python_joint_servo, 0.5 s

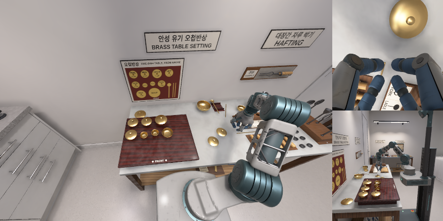R joints 83 -50 39 89 6 48 -7, 450 -430 93, 1 -9 -100, 86 -50 5, 25, tips 0 -22 158, 22 0 157, 0 22 157, -21 0 157. Torso joints 589. Base. Camera 20 155 782, 69 -6 -72, -9 -100 0
arm.servo_j([1.444, -0.876, 0.678, 1.561, 0.102, 0.844, -0.120])
arm.gripper.move(0.025)
arm.move_thumb(0.000, -0.022, 0.158)
arm.move_index(0.022, 0.000, 0.157)
arm.move_middle(0.000, 0.022, 0.157)
arm.move_ring(-0.021, 0.000, 0.157)
torso.move(0.589)
base.move(0.000, 0.000, 0.000)

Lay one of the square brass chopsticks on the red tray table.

arm.servo_j([1.352, -0.581, 0.971, 1.130, 0.125, 0.967, -0.119])
arm.move_ring(-0.022, 0.000, 0.158)
